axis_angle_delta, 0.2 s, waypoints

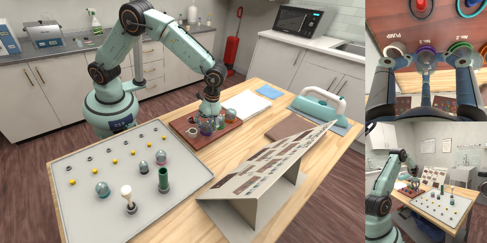R 475 264 59, -1 0 -100, 57 83 0, 42, tips 0 -29 146, 25 14 145, -26 15 146. Base. Camera 872 -198 588, -60 47 -65, 60 80 4

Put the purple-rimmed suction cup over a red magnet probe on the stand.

position: 0.0 0.0 -0.1; gripper: 4.4; thumb: 0.0 -0.2 0.0; index: 0.2 0.1 0.0; middle: -0.2 0.1 0.0
